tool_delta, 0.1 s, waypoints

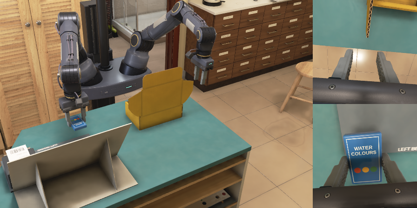R -323 885 1228, 0 100 -1, -85 0 -53, 54. L 217 815 1481, -5 100 -1, -52 -1 85, 39. Base. Camera 1884, 1 54 84, 100 -2 0

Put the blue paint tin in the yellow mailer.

R494472494501500498492 L500500500500500500500 B500500500
